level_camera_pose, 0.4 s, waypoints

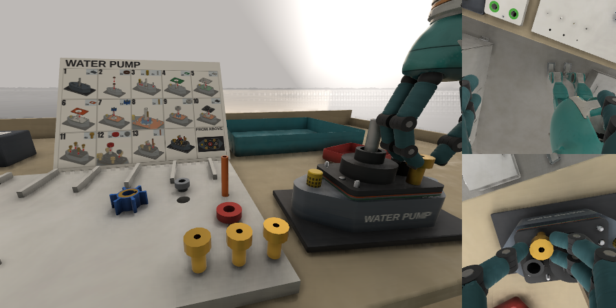R 245 77 236, 1 100 -1, -100 1 1, 23, tips 0 -20 145, 12 20 146, -12 20 146. L -355 -210 -18, 0 100 0, 88 0 48, 126, tips 0 75 145, 12 -74 147, -12 -74 147. Base. Head -29 18. Camera 188, 0 31 95, 100 0 0
R561519309501600499400501501023t500500500i500500500m500500500 L411447246500600500588500548126t500500500i500500500m500500500 B500500500 E500500

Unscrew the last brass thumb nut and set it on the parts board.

R561519309501600499400501498004t500504500i500496500m500496500 E501499
